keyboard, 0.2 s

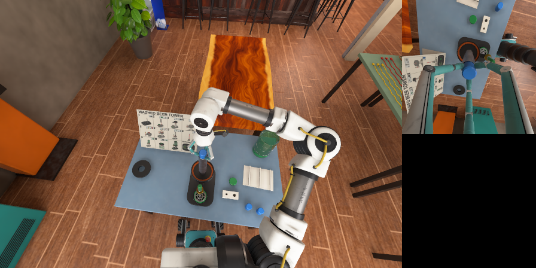R 9 699 326, 0 100 0, -44 0 -90, 30, tips 0 -20 199, 18 11 199, -19 11 199. Base. Camera 1113, 0 85 53, 100 0 0

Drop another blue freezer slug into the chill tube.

> a1 f1 x15
